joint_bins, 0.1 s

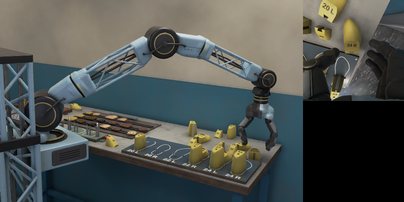R joints 31 54 3 59 -2 67 29, 820 -429 80, 1 1 -100, 54 -84 0, 73, tips 0 -49 176, 30 47 178, 0 47 178, -30 48 178. Torso joints 453. Base. Camera -521 -1236 594, 65 72 -23, 75 -66 3

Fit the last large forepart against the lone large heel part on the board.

128 128 128 128 128 128 128 123 128 128 128 128 128 128 128 128 128 128 128 128 128 128 128 128
